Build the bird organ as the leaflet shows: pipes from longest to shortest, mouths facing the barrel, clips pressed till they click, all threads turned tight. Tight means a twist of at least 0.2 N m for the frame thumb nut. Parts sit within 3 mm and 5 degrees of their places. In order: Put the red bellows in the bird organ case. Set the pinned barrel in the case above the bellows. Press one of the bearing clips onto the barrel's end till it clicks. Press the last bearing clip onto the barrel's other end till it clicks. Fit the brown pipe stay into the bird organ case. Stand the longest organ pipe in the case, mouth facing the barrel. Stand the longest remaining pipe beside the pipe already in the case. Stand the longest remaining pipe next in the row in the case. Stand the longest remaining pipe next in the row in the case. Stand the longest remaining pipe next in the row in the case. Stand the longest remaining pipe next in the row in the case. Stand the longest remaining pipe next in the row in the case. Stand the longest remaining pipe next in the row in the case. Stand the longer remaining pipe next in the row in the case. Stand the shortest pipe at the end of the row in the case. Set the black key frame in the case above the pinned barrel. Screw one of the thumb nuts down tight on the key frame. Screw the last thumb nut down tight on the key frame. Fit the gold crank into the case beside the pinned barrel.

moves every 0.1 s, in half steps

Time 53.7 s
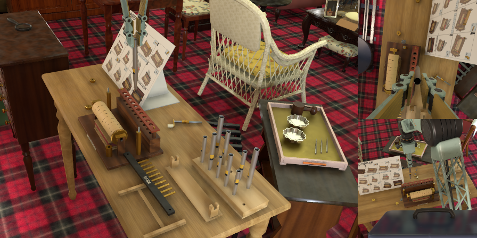C535 R469633554501600499587499550016e390485492

R440550551
R456536539
R473522523
R487508509
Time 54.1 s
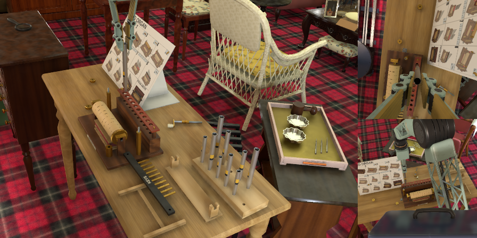C535 R460640561501600499586499550016e388487498

hold
hold
hold
R499508502499502502500
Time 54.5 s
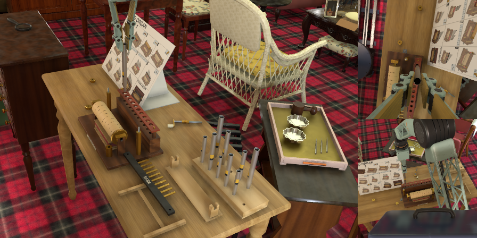C535 R460641561500600500587500550016e388486498

R499518502
R501528502
R500532500
R500534500
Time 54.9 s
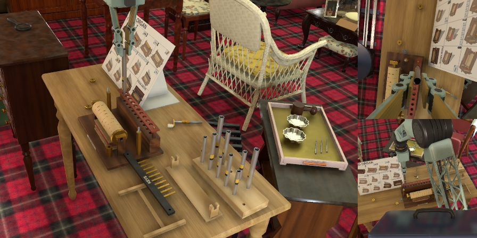C535 R460646561499600500587501549016e391489500

R500534500
R500526500
R500520500
R500520500
